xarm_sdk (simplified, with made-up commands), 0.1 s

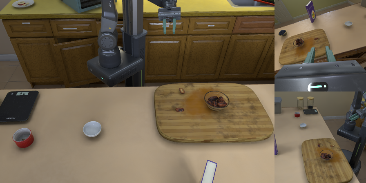R -45 386 291, 61 58 -54, 63 -77 -12, 34. Camera 786 1038 836, -50 -54 -67, -73 69 0
arm.set_servo_cartesian([-44.9, 386.4, 290.5, -167.6, -56.7, 28.7])
arm.set_gripper_position(261)

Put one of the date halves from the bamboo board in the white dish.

arm.set_servo_cartesian([-30.7, 424.5, 256.8, -167.8, -58.8, 36.8])
